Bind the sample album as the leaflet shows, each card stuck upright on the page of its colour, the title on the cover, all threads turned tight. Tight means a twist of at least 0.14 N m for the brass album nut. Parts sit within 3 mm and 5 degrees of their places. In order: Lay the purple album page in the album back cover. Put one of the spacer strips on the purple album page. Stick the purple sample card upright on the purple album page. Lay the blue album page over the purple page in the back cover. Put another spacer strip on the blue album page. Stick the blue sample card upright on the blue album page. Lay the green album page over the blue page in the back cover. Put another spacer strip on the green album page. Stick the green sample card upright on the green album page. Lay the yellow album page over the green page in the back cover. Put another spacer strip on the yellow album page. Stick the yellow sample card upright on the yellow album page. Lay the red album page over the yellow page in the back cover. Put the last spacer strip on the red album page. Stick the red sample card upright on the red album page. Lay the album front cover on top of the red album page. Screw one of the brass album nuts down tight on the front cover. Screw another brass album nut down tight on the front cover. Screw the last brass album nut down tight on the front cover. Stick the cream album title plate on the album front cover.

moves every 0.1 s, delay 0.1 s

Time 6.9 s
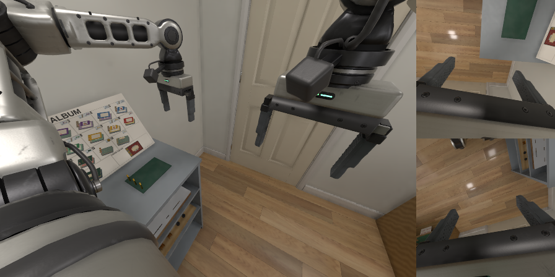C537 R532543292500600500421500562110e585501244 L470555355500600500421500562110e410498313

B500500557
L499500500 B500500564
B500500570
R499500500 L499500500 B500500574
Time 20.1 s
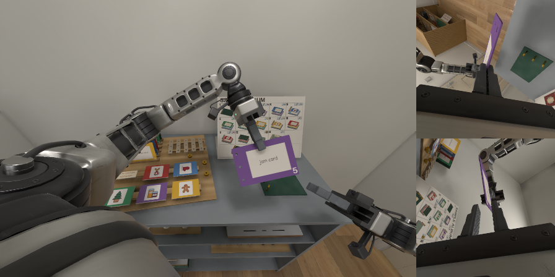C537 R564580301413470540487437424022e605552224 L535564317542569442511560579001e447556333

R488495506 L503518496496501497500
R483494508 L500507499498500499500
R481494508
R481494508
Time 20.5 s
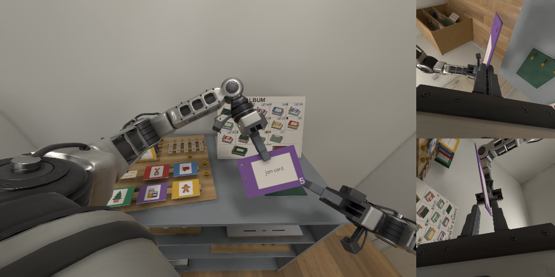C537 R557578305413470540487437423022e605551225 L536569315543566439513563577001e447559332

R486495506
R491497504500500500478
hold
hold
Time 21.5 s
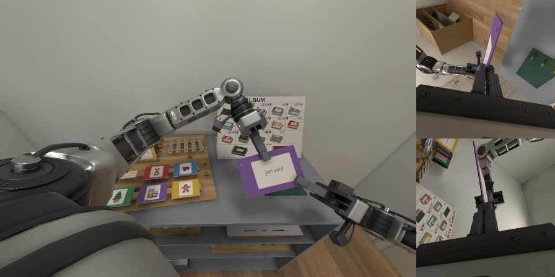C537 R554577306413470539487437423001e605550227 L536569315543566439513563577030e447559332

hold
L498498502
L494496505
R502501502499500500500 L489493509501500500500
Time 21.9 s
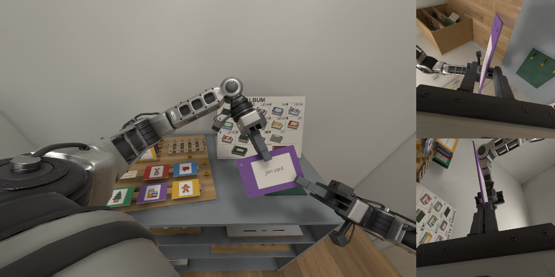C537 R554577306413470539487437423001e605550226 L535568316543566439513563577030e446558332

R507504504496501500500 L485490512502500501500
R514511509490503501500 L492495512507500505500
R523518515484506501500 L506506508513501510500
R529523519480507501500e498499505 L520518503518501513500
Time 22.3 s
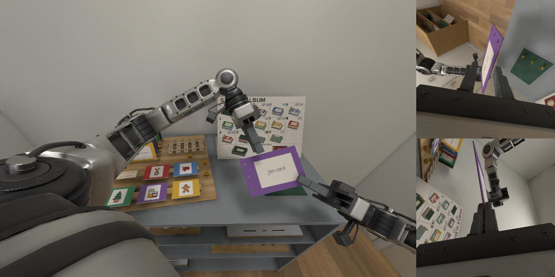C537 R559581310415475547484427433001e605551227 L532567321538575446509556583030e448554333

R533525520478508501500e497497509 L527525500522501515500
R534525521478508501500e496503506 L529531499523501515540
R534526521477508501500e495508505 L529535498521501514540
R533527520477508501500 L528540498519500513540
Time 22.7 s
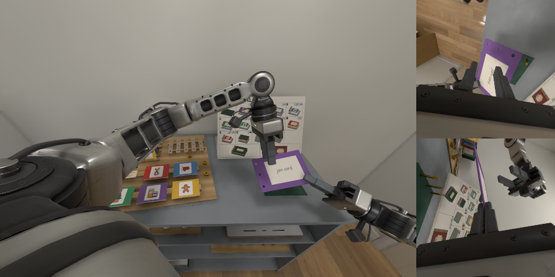C537 R575593320423494563480408467001e602552230 L546582320517595475501525597072e465550333

R532525520478508501500 L527542499518500512540
R529524517480507501500 L523540499516501510538
R524520514484506501500 L519533499513501508500
R517513510488504501500 L514524500509500506500
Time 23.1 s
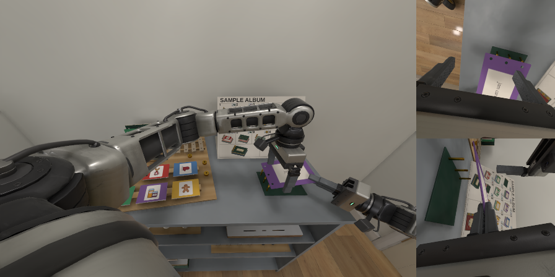C537 R586601326428510569479403492001e597555236 L554596320503600494499506600110e481551328

R511508507492503500500 L510516500506500503500
R506505504496502500500e496507502 L505508500503500501500
L502503499
hold
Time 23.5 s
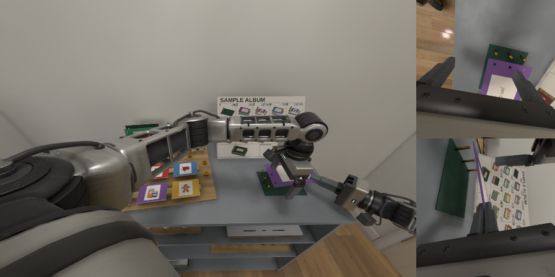C537 R589604328430515570479402500001e595558237 L557600320500600500499500600110e485552326

L500500500500500500500
hold
R499500500
R498501500
R495502501500500499500
R491503501
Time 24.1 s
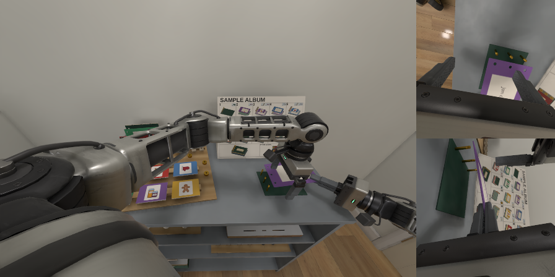C537 R588604328430515570479402500001e596557237 L557600320500600500499500600110e485552326

R489503501
R492504501500500499500
R495505501
R498505500
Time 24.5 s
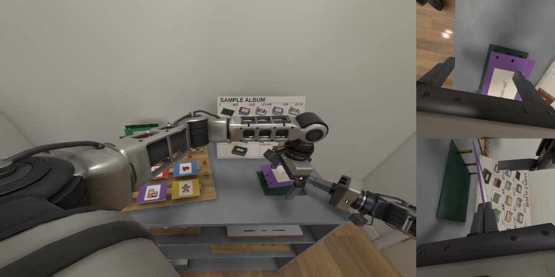C537 R584606328430516570478403500001e596557236 L557600320500600500499500600110e485552326

R499506500
R500506500
R500508500
R500507500
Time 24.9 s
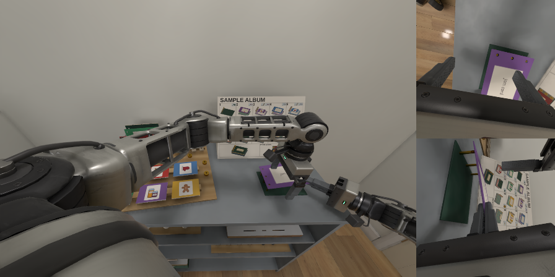C537 R584608328430516570478402500001e594559237 L557600320500600500499500600110e485552326

R500507500
R500505500
R500505500
hold
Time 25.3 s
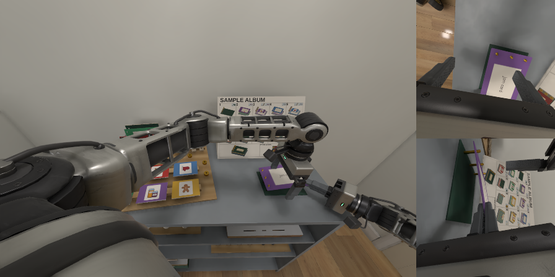C537 R584610328430515570479402499001e592562238 L557600320500600500499500600110e485552326

hold
hold
R500500501
R500497501
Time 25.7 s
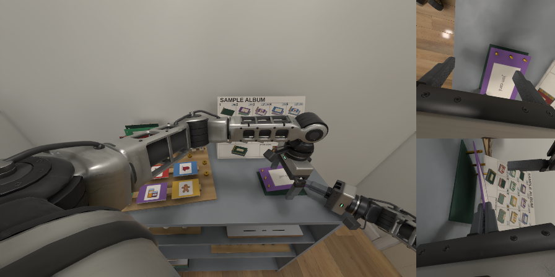C537 R584611328430515570478402500001e592562238 L557600320500600500499500600110e485552326

R500494500
R501491500
R501489500
R501489500
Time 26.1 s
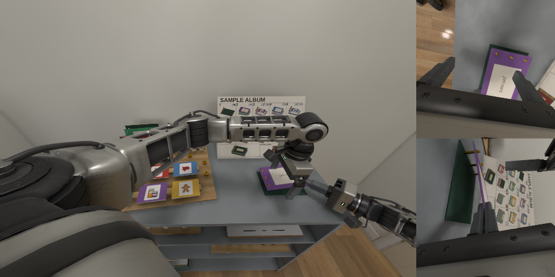C537 R584608328430516570478403500001e595558237 L557600320500600500499500600110e485552326

R503491500
R507493500
R509496500500500501500
R509498500
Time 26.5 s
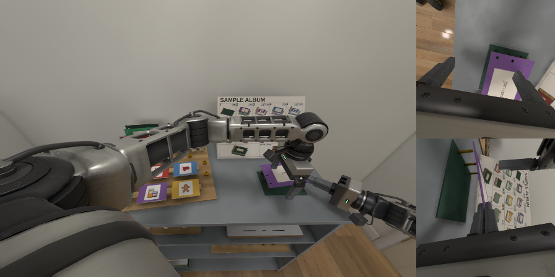C537 R587604328430516570478402500001e596557237 L557600320500600500499500600110e485552326

R506500500
R504499500
hold
hold
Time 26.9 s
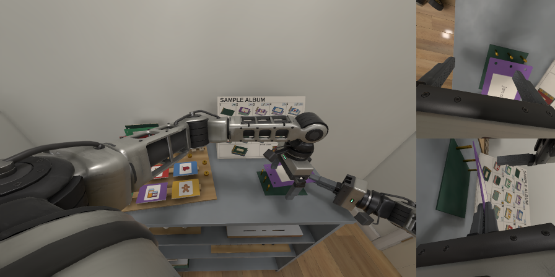C537 R589604328430515570478402500001e595558238 L557600320500600500499500600110e485552326

hold
R498501500
R496501500
R493502500
R491503500
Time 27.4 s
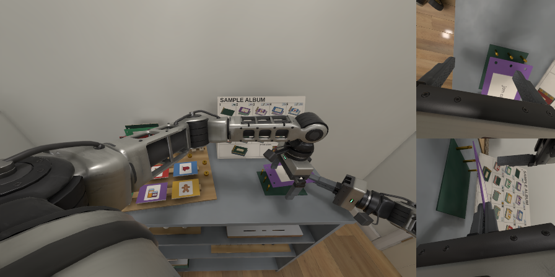C537 R588605328430515570478402500001e595557237 L557600320500600500499500600110e485552326

R491504500
R494504500
R497505500
R499506500
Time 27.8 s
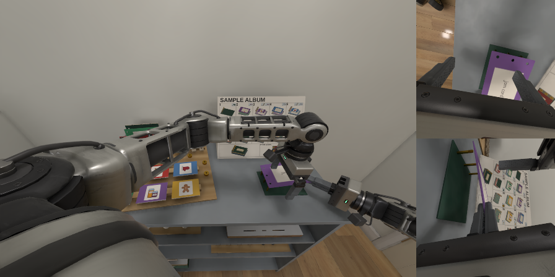C537 R584607328430515570478402500001e596558237 L557600320500600500499500600110e485552326

R500506500
R500506500
R499507500
R500507500
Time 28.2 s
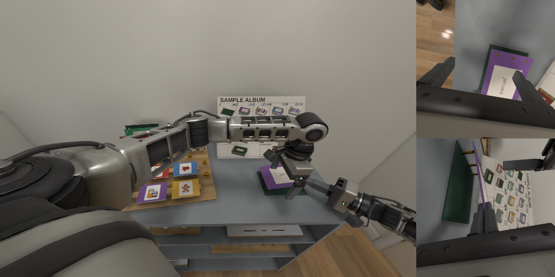C537 R584609328430515570478402500001e593561238 L557600320500600500499500600110e485552326

R500506500
R500504500
R500502500
hold
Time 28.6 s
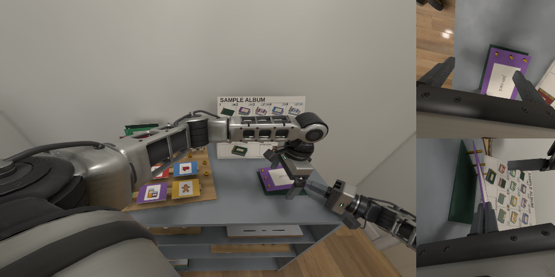C537 R584611328430515570478402500001e591563239 L557600320500600500499500600110e485552326

hold
L494499502500498500460
R499501500500500499500 L487498506500494500460
R499502500500500497500 L475497512500489500460
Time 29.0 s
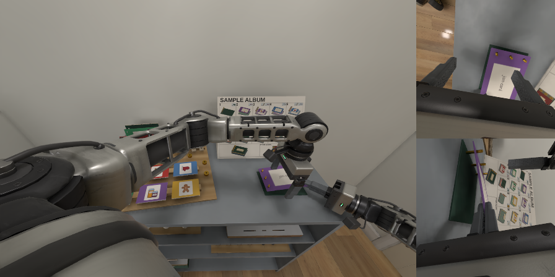C537 R584611328430515570478402500001e591563239 L555600320500600500497500600074e483552327

R499502499500500495500 L465496517500484500470e464498514
R499502499500500495500 L454495522500479500500
R498502500500500495500 L449493525500476500500
R499502500500500496500 L447494527499476501500
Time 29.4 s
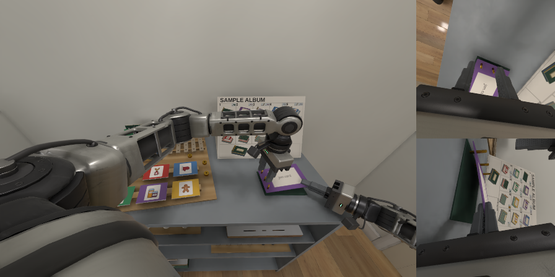C537 R584612328431520570472404500001e594560237 L539598328500600500472500596040e465552333

R500501500500500497540 L448495529499476501500
R500501500500500499540 L450497532500475500500
R499500500500500500540 L452498535500475500500
R499500500500500500525 L454500537500476501500
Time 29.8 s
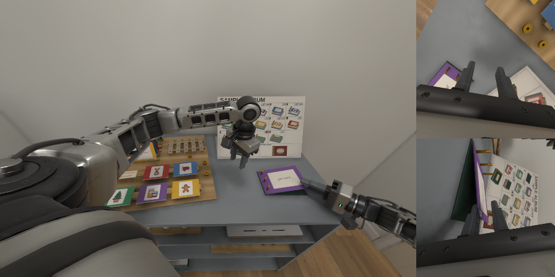C537 R584613328432522570469405500041e595559237 L517596341500600500439500579040e444551334

L456502540500476501500
L458503542500475500500
L458503543500475500500e475492495
R502500500 L458503544501476500500e480491496
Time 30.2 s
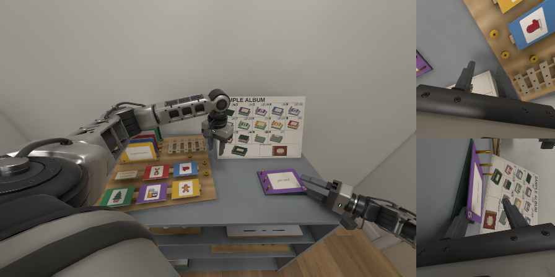C537 R583613328432522570469405500063e595559237 L497597361500600500413500548040e431549332

R505500498 L459504543501476501500
R508500496 L463505543500476500500
R513500495 L471507542500476500500
R515500494 L492513540500476500500
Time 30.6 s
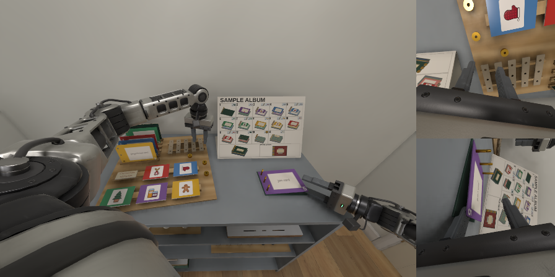C537 R586613327432522570469405500063e595560237 L482599377500600499402500519040e428547331

R514500492 L512518537501477500500
R512498488 L520517528501482501500
R509495484 L518512518501488501500
R506493482 L511505508
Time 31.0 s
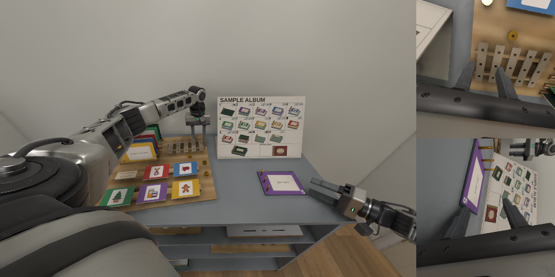C537 R592612322432522570469405500063e598558233 L486606391500600499401500487040e443550334

R503494482
R501495486 L501500500
R500497491
hold
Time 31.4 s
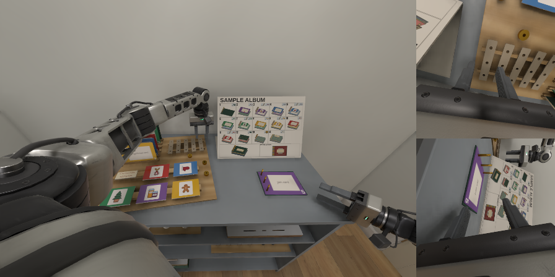C537 R593610317432522570469405500063e604554227 L487606392500600500401500487040e444550334

hold
hold
L500503501
L500507501
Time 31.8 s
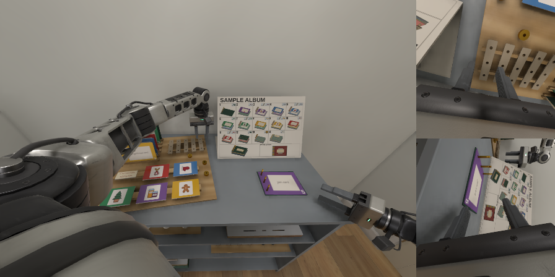C537 R593610316432522570469405500063e604554226 L487606392500600500401500487040e444550334

L500514500
L500518500500499500500
L500521500
L500521500
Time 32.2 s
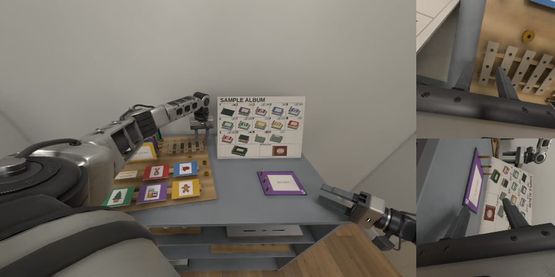C537 R593610316432522570469405500063e604554226 L487615392500600500401500486040e446553334

L500518500
L500513500
L500509500
L500505500
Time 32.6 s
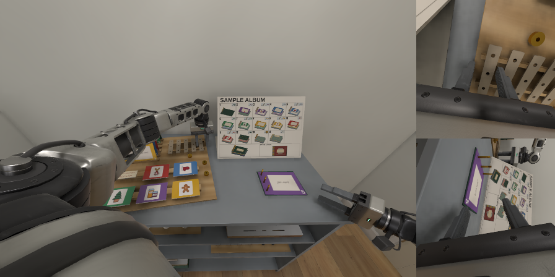C537 R593610316432522570469405500063e604554226 L487620392500600500401500486040e447555333

hold
hold
L500500500500500500479
hold
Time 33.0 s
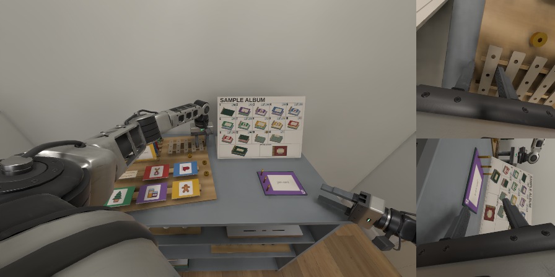C537 R593610316432522570469405500063e604554226 L487620392500600500401500486035e447555333

hold
L501500500500500500497
hold
L500500500500500500496
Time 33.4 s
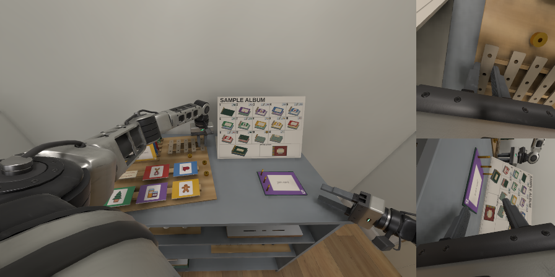C537 R593610316432522570469405500063e604554226 L487620392500600500401500486022e447555333

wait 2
L500494500
L500487499
L501478496e489488502
L502473489e482489500
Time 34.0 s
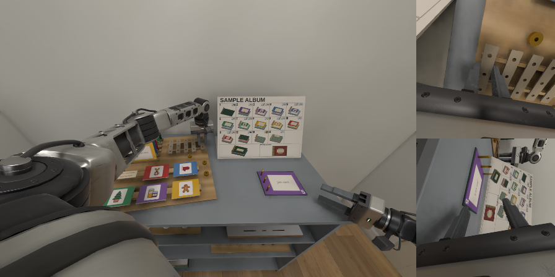C537 R593610316432522570469405500063e604554226 L487614391500600500401500486022e445553333

L504475474500501500500e474493498
L507480460500502500500
L510485452499502500500
L514488450499502500500
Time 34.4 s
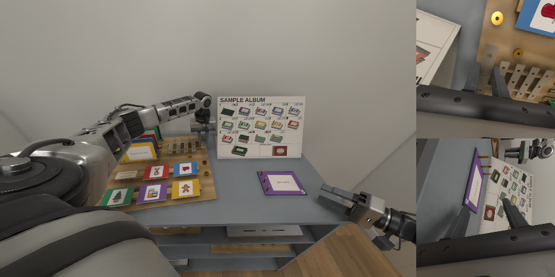C537 R593610316432522570469405500063e604554226 L491605374500600501401500488022e433551332

L521491452499502500500
L527494454499502500500
L534498457499503500500
L539500459e522506504
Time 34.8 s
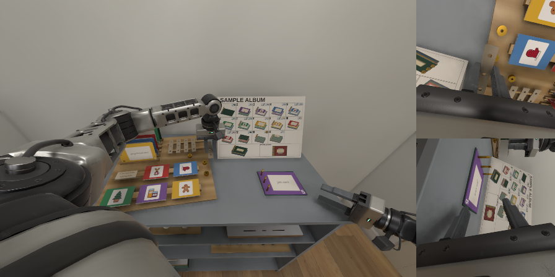C537 R593610316432522570469405500063e604554226 L503603355500600500400500492022e434553331

L540502460500502500500
L541502462500503500500
L543504467
L546506473500502499500
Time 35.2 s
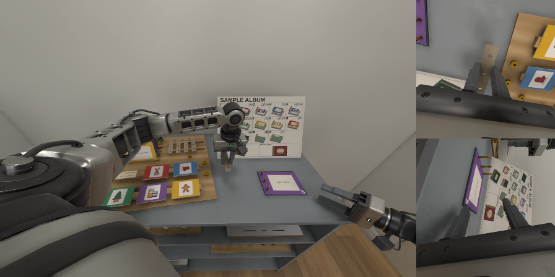C537 R593610316432522570469405500063e604554226 L521604340500600500400500495022e448556333

L548510480500502499500
L548513485500503500500
L544513490
L538511493500502499500
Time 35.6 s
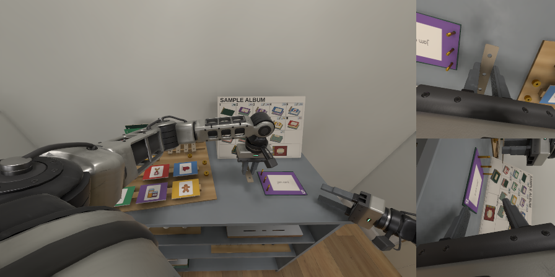C537 R593610316432522570469405500063e604554226 L538609334499600500400499498022e467560330

L526507496500501499500e524497495
L515504498e515497497
L507502500
hold
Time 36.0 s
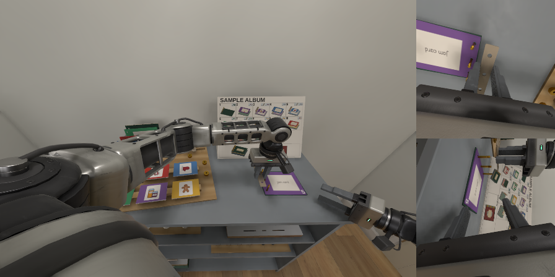C537 R593610316432522570469405500063e604554226 L546611333500600500400500499022e474559328

L500500500
hold
L500500500
L502500500
L505501500
L509502500
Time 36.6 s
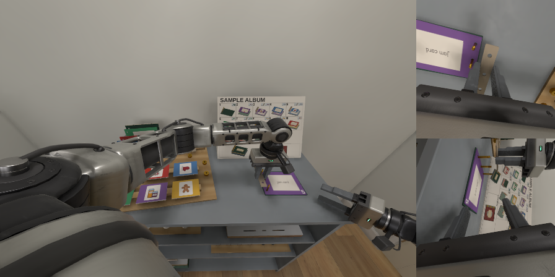C537 R593610316432522570469405500063e604554226 L547611333500600500400500499022e475559328

L513503500
L514504500
L514504500
L509504500
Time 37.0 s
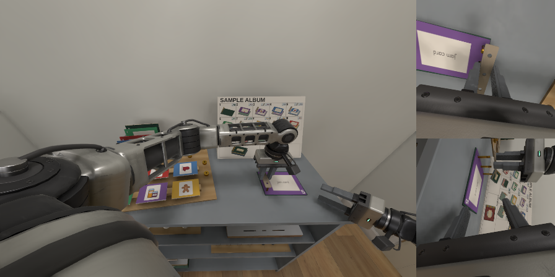C537 R593610316432522570469405500063e604554226 L553613333500600500400500499022e481559326

L503503500
L500503500
hold
hold
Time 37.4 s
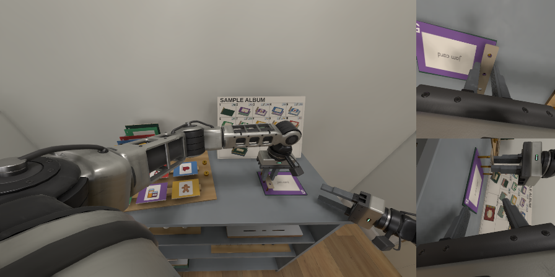C537 R593610316432522570469405500063e604554226 L554614333500600500400500499022e482560325

hold
hold
L500500500500499500500
L500502500
L500504500
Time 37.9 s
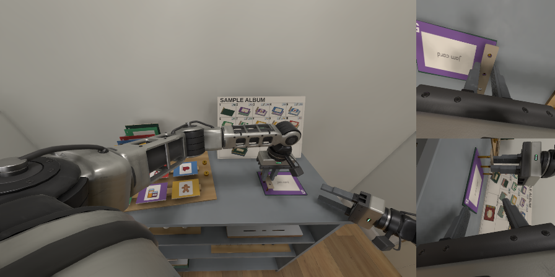C537 R593610316432522570469405500063e604554226 L554615333500600500400500498022e482560325

L500505500
L500505500
L500506500
L500506500
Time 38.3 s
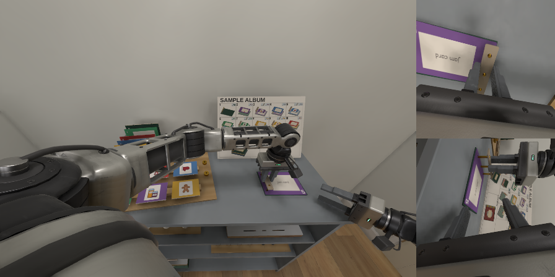C537 R593610316432522570469405500063e604554226 L554617333500600500400500498022e482561325

L500505500
L500505500
L500507500
L500500500
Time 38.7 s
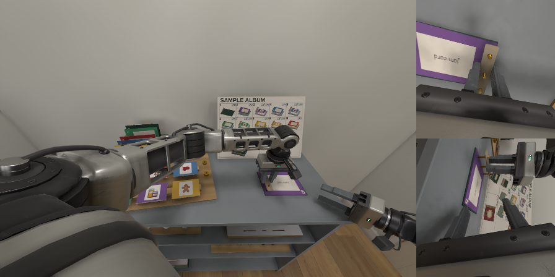C537 R593610316432522570469405500063e604554227 L554618333500600500400500498022e482561325

hold
hold
hold
hold
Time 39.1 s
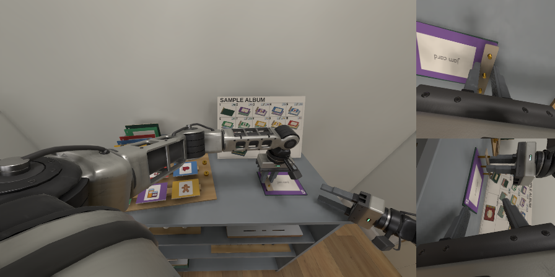C537 R593610316432522570469405500063e604554226 L554618333500600500400500498022e482561324

hold
L500501500
hold
L500501500
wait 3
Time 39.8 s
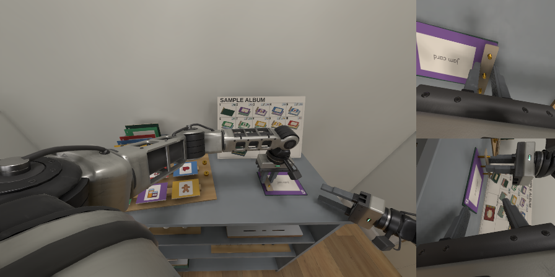C537 R593610316432522570469405500063e604554226 L554618333500600500400500498022e482561324

L499500500
L499500501
L500500501
L501500501
L502500500
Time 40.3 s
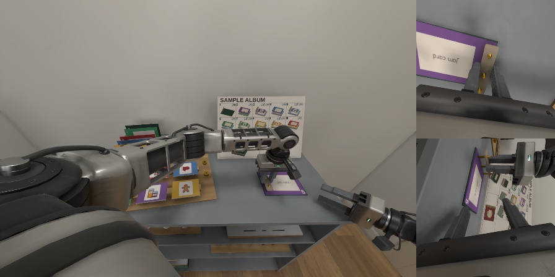C537 R593610316432522570469405500063e604554226 L554618333500600500400500498022e482561324

L501500499
hold
L500500498
L499500499
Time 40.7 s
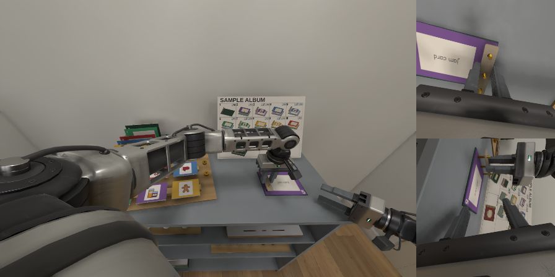C537 R593610316432522570469405500063e604554226 L554618333500600500400500498022e482561324

hold
L499500501
L499500501
hold
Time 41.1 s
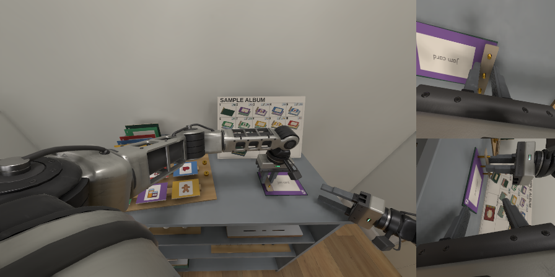C537 R593610316432522570469405500063e604554226 L553618333500600500400500498022e482561324

L501500500
hold
hold
hold
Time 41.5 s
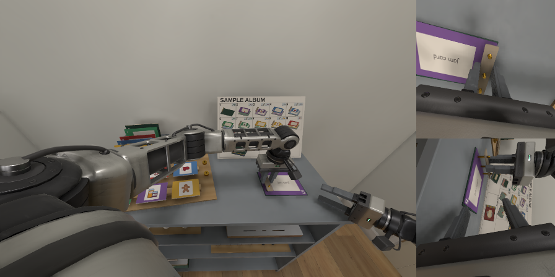C537 R593610316432522570469405500063e604554226 L554618333500600500400500498022e482561324

L500501500
L500503500
L500505500
L500506500
L500506500
